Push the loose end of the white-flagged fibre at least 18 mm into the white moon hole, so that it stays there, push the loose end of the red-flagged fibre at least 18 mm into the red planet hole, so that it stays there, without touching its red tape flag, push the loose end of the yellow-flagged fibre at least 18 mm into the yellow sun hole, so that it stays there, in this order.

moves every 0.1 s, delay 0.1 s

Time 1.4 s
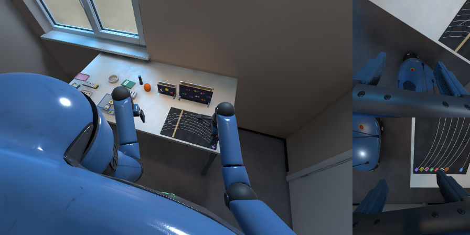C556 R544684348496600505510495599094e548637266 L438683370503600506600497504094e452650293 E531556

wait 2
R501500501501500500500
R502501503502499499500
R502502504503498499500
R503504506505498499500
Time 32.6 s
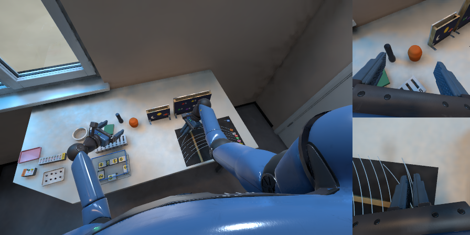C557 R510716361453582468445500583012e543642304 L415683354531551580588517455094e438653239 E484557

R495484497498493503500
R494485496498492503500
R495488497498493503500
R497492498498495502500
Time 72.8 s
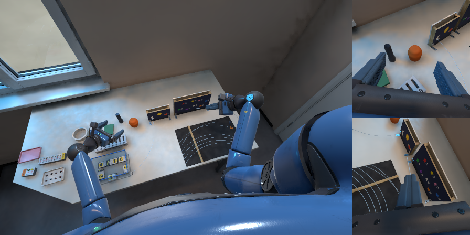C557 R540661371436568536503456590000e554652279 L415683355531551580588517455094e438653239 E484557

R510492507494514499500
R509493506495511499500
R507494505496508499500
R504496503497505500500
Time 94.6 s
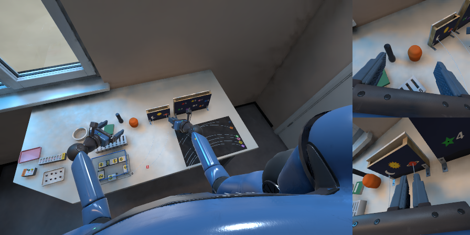C557 R490706381441548565580546539012e544653270 L415683355531551580588517455094e438653239 E484557

R506486485506483496500
R506485485506483496500
R506485485507483495500
R507485485507483495500
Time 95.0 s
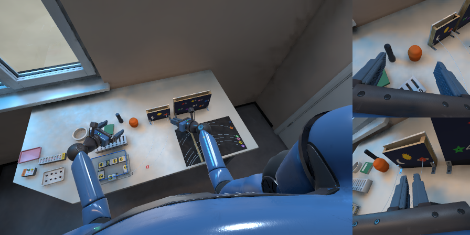C557 R493700374429546553570536562012e546654266 L415683355531551580588517455094e438653239 E484557

R507486484506484496500
R507486484506484496500
R507488485507483496500
R508491485507483495500
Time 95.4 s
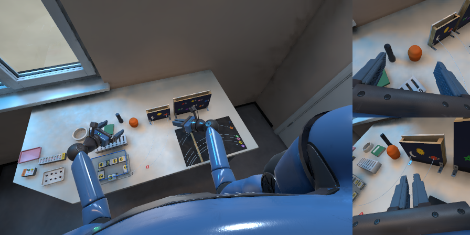C557 R497693367421547539554524581012e547654265 L415683355531551580588517455094e438653239 E484557

R509496483506483495500
R510502483506483496500
R511506483506483496500
R511509482506484495500
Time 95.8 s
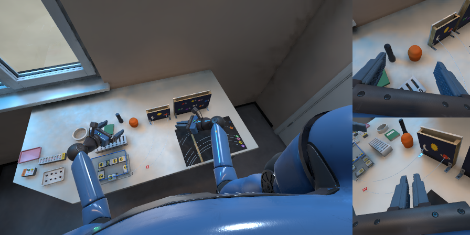C557 R501692360416550522532512594012e547654267 L415683355531551580588517455094e438653239 E484557

R511510482507484495500
R512510482507483495500
R512510482506483495500
R513511482506483495500
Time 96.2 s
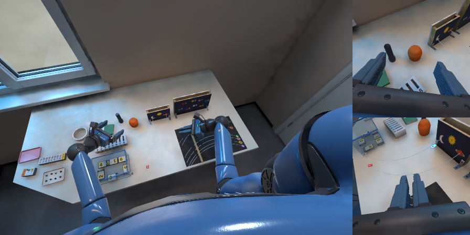C557 R506696352416555507508500600012e548653269 L415683354531551580588517455094e438653239 E484557

R513510482506483495500
R513510482506484495500
R513510482506484496500
R513510482506483496500
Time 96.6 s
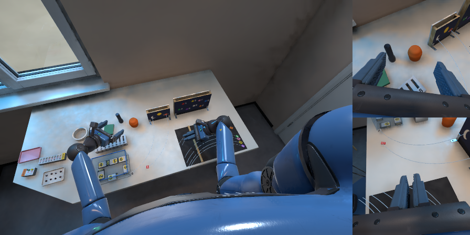C557 R511701344421561491482490598012e548653270 L415683354531551580588517455094e438653239 E484557

R513510483506483495500
R513510483507483495500
R513510482507483495500
R513510482506484495500
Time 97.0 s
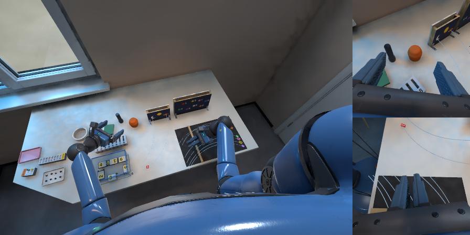C557 R517705336429567478457483588012e548653270 L415683355531551580588517455094e438653239 E484557

R513510484506485495500
R512509486505486496500
R508506489503490497500
R505504494502494498500
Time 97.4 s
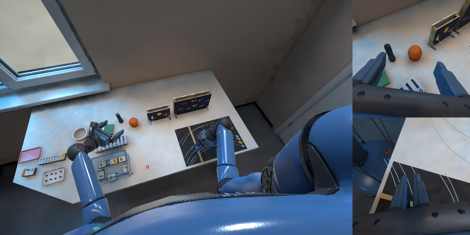C557 R523710329440574470436479574012e548654268 L415683355531551580588517455094e438653239 E484557

R503502497502497499500
R501500499
hold
hold
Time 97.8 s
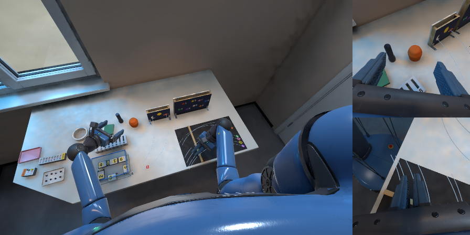C557 R524711327443576468432478570012e548654267 L415683354531551580588517455094e438653239 E484557

R498502496498498498496
R496504492496496496500
R494507487495494494500
R493508483494493493500
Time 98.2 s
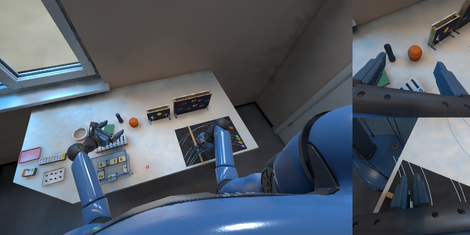C557 R523712325448577463428484567012e548654268 L415683355531551580588517455094e438653239 E484557

R494507484494493494500
R495505489496495496500
R497502495498498498500
hold
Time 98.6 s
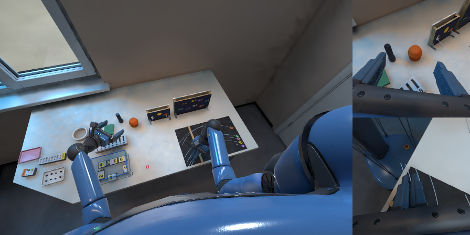C557 R521715319458578453421495562006e547654268 L416683355531551580588517455094e438653239 E484557

R501500500
hold
R500500500
R500503500
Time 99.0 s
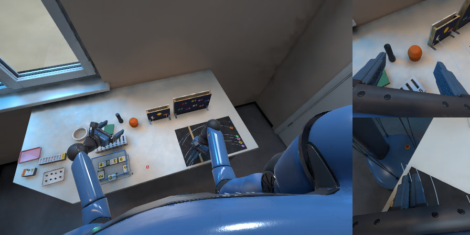C557 R521715319458578453421495562006e547654268 L415683355531551580588517455094e438653239 E484557

R500505500
R500507500
R500508500
R500508500
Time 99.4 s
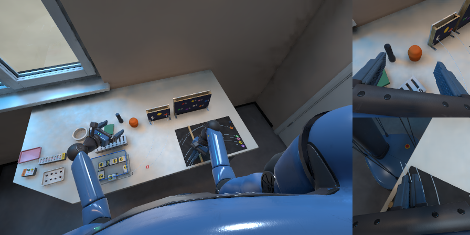C557 R521718319458578453421495562006e547654268 L415683355531551580588517455094e438653239 E484557

R500506500
R500503499
R500501499
hold
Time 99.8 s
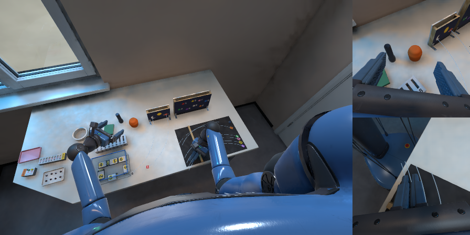C557 R521720319458578453421495562006e547653269 L415683355531551580588517455094e438653239 E484557

R500500500500500500494
hold
hold
hold
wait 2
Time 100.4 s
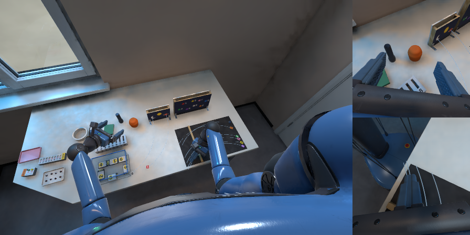C557 R521720319458578453421495562000e547653269 L415683355531551580588517455094e438653239 E484557

hold
hold
R500497500
R500493500501500500500
R500488501502501502500
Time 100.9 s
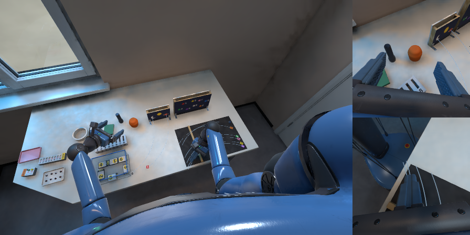C557 R521719319458578453421495562000e547653269 L415683355531551580588517455094e438653239 E484557

R501483503504502505500
R502479505507503508500
R502477505509504510500
R502477506511505511500
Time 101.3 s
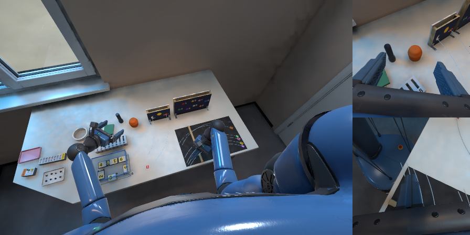C557 R521711320450577461425483564000e547654265 L416683354531551580588517455094e438653239 E484557

R503476507511505512500
R503475508511505513500
R503475508511505513500
R504474510511506512500
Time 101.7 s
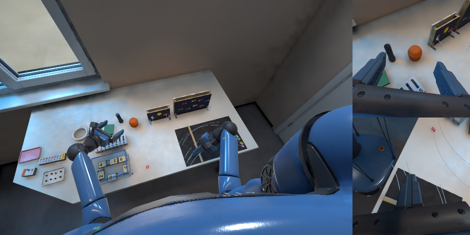C557 R523700324433572479435458564000e547654258 L415683355531551580588517455094e438653239 E484557

R506471513511507511500
R509467517510509509500
R512464521508511507500
R514463524507513506500
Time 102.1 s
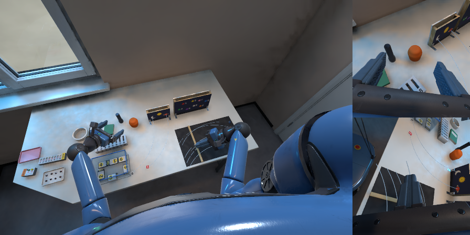C557 R526686330422562499451439563000e545654255 L415683355531551580588517455094e438653239 E484557

R515463525506514505500
R514467523503514503500
R514473521500515502500
R513479518497516501500
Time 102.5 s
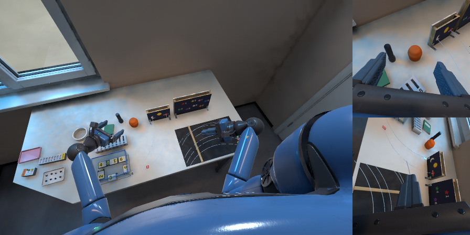C557 R532671340421557520468433567000e546654257 L415683355531551580588517455094e438653239 E484557

R513484516495516499500
R512487515493516498500
R512487515493517499500
R513487515493517499500
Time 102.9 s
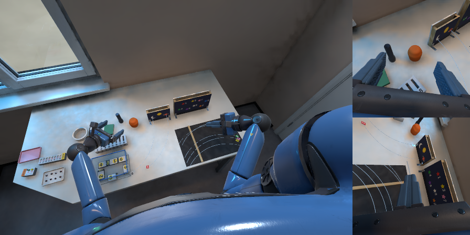C557 R538664348428561534486439578000e547654259 L415683355531551580588517455094e438653239 E484557

R513488515493516499500
R511489513494514499500
R510491511495512499500
R507493507496509499500
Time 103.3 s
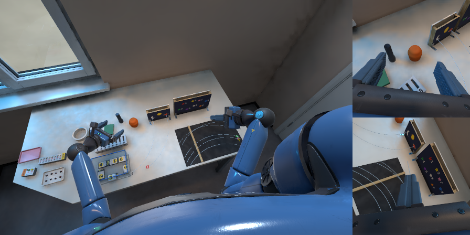C557 R544659354438566544504447585000e548654262 L415683355531551580588517455094e438653239 E484557

R504496504498506499500
R502498502
R501499501500501500500
hold
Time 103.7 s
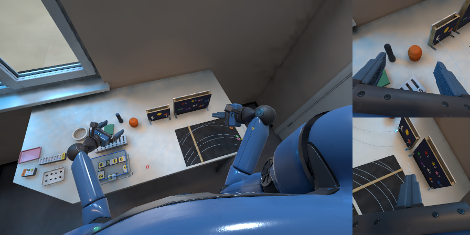C557 R545657356442567546510450586000e549654264 L415683354531551580588517455094e438653239 E484557

hold
hold
hold
hold
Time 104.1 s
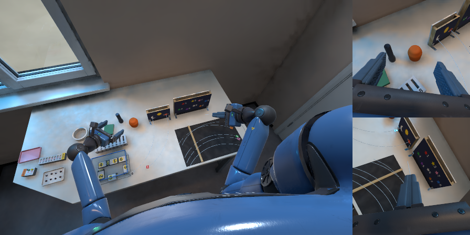C557 R545657356442567546511450586000e549654264 L415683355531551580588517455094e438653239 E484557

hold
hold
hold
hold
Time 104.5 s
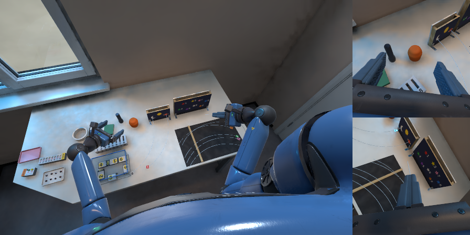C557 R545657356442567546511450586000e549654264 L415683355531551580588517455094e438653239 E484557

hold
hold
hold
R497499500499501501500
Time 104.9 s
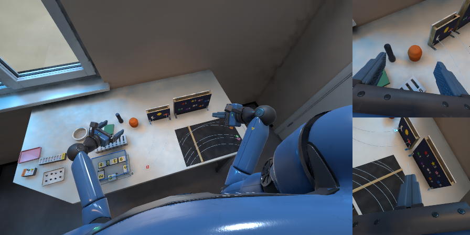C557 R545657356442567546511450586000e549654264 L415683355531551580588517455094e438653239 E484557

R494499500497502502500
R489499500496503504500
R484498501495504505500
R479498501493506507500
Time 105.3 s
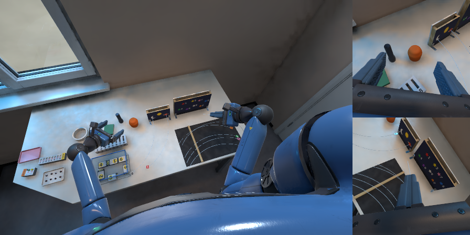C557 R542657356441567545516455588000e549654264 L415683355531551580588517455094e438653239 E484557

R474497501491507510500
R470497501490508511500
R469497501489509511500
R468496502489509512500
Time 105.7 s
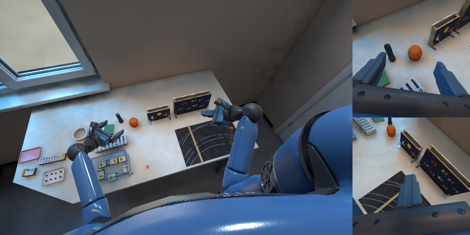C557 R530656357437564543532471590000e548654263 L415683355531551580588517455094e438653239 E484557

R468496502489509512500
R468496502489509512500
R468496502489509512500
R468496502488509512500
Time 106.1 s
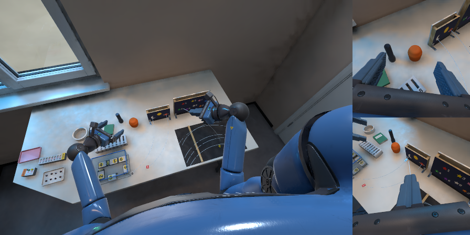C557 R515654358431560542548494588000e547654262 L415683355531551580588517455094e438653239 E484557

R468496502489510511500
R468496502489510511500
R469496502489509512500
R469496502489509512500
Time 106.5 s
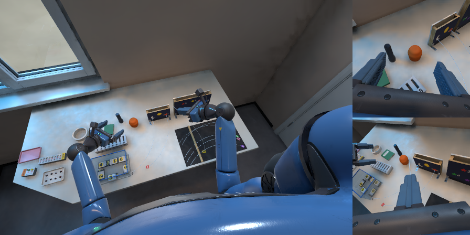C557 R501653359428555542559518579000e547654261 L415683355531551580588517455094e438653239 E484557

R469496502489509512500
R469496503489509512500
R468496503489509512500
R468495502489510512500
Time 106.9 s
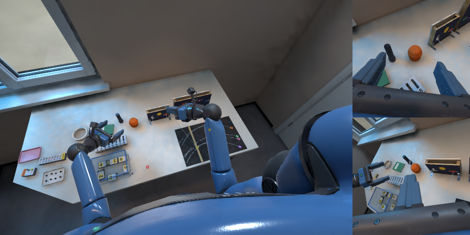C557 R487651360424548543564542565000e546654262 L415683355531551580588517455094e438653239 E484557

R469496502489510511500
R469496502489509511500
R469496503489509512500
R469496503489509512500
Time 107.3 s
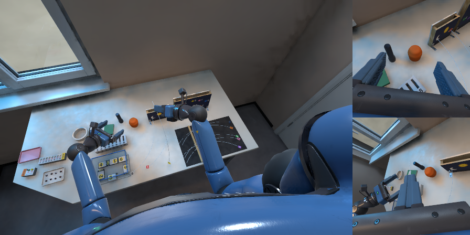C557 R472650361423543547563563546000e545654264 L415683355531551580588517455094e438653239 E484557

R469496503489509512500
R469496503489509511500
R470496503489509511500
R471496502489509511500
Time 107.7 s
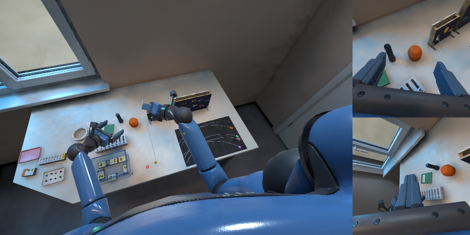C557 R458648363423537551555580525000e542653268 L415683355531551580588517455094e438653239 E484557

R474497502490508510500
R479497502492507508500
R483498501494505506500
R489498501496503505500
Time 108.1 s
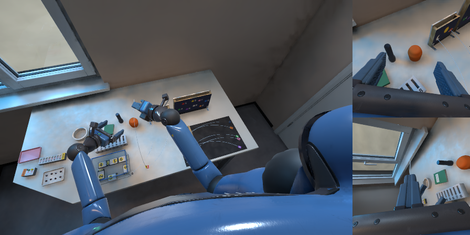C557 R448647364424534555545589508000e539653271 L416683355531551580588517455094e438653239 E484557

R494499500498502503500
R497500500499501501500
R499500500
hold
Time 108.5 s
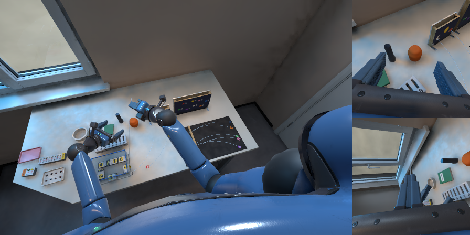C557 R445647364424533556542591504000e537653272 L416683355531551580588517455094e438653239 E484557

hold
hold
hold
hold
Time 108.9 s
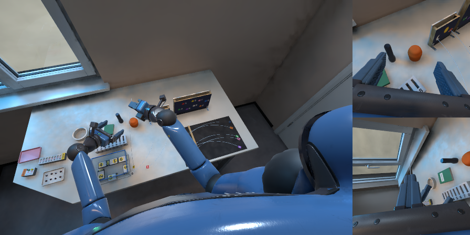C557 R445647364424533556542591504000e537653272 L415683355531551580588517455094e438653239 E484557

hold
hold
hold
hold
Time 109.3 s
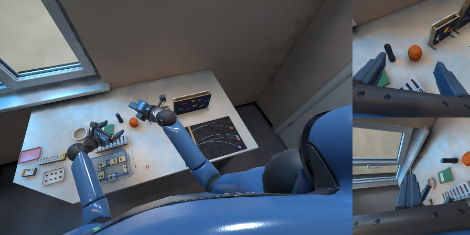C557 R445646364424533556542591504000e537653272 L415683355531551580588517455094e438653239 E484557

hold
hold
hold
hold
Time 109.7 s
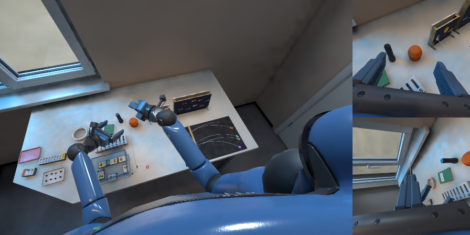C557 R445647364424533556542591504000e537653272 L415683355531551580588517455094e438653239 E484557

hold
R501504501
R502510502
R503518504500499499500
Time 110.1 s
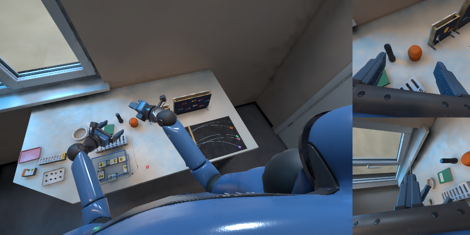C557 R445648365424533556542591504000e537653272 L415683355531551580588517455094e438653239 E484557

R505524507500499498500
R507531508500498497500
R507534508501498496500
R507534507501498495500
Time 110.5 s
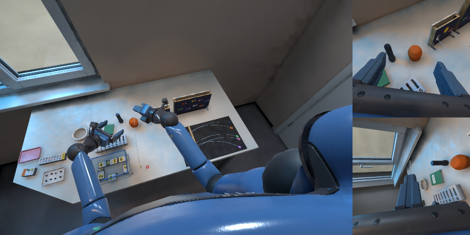C557 R447660368424536554545589505000e538653272 L415683355531551580588517455094e438653239 E484557

R507533507501498495500
R511531507501499493500
R517527507502499491500
R524523507503499490500
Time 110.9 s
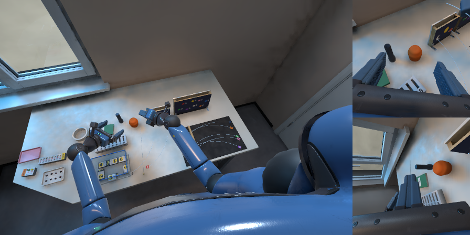C557 R452674371426542553553584508000e538653273 L415683355531551580588517455094e438653239 E484557

R529521507503499489500
R532519507503499488500
R533519508503499488500
R530521507504499490500
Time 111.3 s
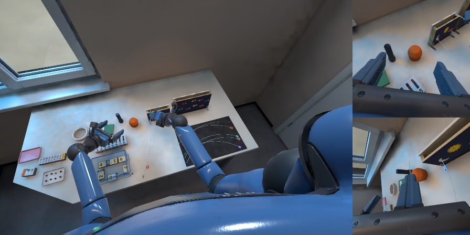C557 R465683374433551554567574513000e541653272 L415683354531551580588517455094e438653239 E484557

R525525505504500491500
R519529503503500492500
R512531502503500494500
R507531503503501495500
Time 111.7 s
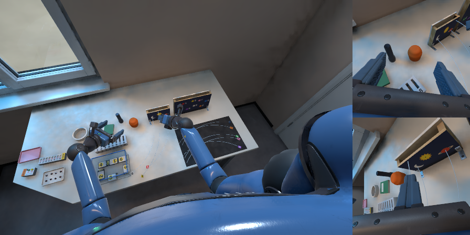C557 R475695376439557556575564517000e542653270 L415683355531551580588517455094e438653239 E484557

R503529504503501495500
R500523504503500496500
R499518505
R499511505500500499500
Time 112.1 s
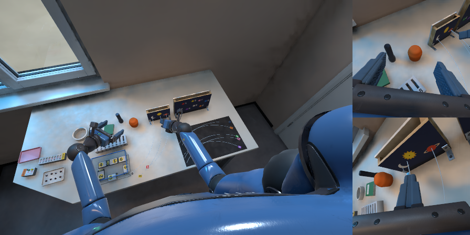C557 R476707378443558559579558520000e541653272 L415683355531551580588517455094e438653239 E484557

R500506503
R500502501
hold
hold
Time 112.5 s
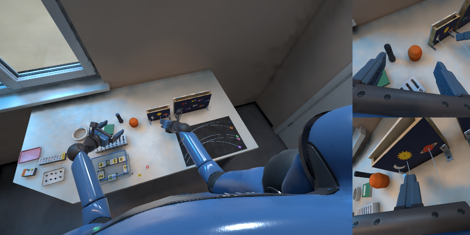C557 R476710379444558559579558519000e540652275 L416683354531551580588517455094e438653239 E484557

hold
R499499501
R499499503
R498499504
